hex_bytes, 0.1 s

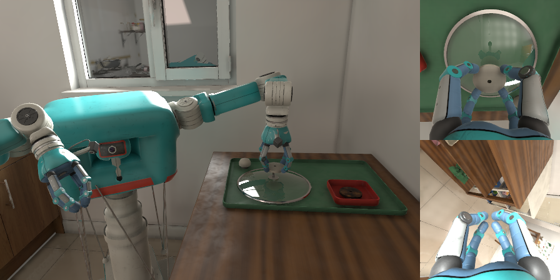R -290 322 538, 53 74 -42, -15 -40 -90, 13, tips 0 -14 123, 13 0 123, 0 13 123, -13 0 123. L 178 365 788, 0 100 2, -81 1 -58, 51, tips 0 32 123, 33 0 122, 0 -33 122, -31 0 122. Base. Camera 433, -1 33 94, 100 4 0

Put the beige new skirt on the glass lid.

800804806800800800E5680080080080080080080080080080080080081481A803800800800B668008008008008008008008008008008008007F77FF805
